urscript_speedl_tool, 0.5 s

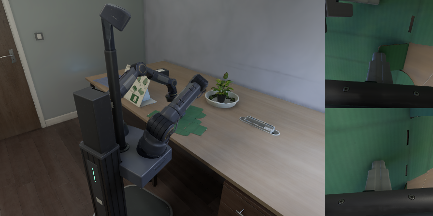R 75 833 1405, -39 88 29, -71 -48 51, 0. L 104 797 1495, 17 98 -12, -80 20 57, 0. Base. Camera 848, 0 46 89, 100 0 0

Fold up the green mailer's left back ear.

speedl(in_tool([-0.015, -0.017, -0.089, 0.12, 0.01, -0.01]), a=5) # right
rq_move(255) # right
speedl(in_tool([0.076, -0.001, -0.006, 0.08, -0.01, 0.00]), a=5) # left
rq_move(255) # left
set_base([0.000, 0.000, 0.000])
